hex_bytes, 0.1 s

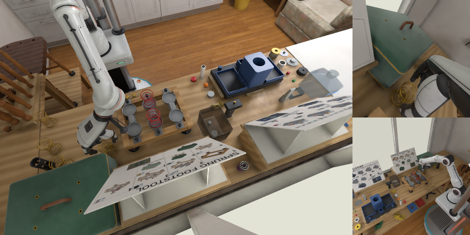R -347 706 224, -3 100 0, -83 -3 -56, 47, tips 21 19 177, 21 113 178, 9 62 105, -14 58 94, -31 55 85. Base. Camera 798, -2 89 46, 100 2 0

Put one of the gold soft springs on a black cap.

800800800800800800B078028108008007DF800800800800800800800800800800800800800
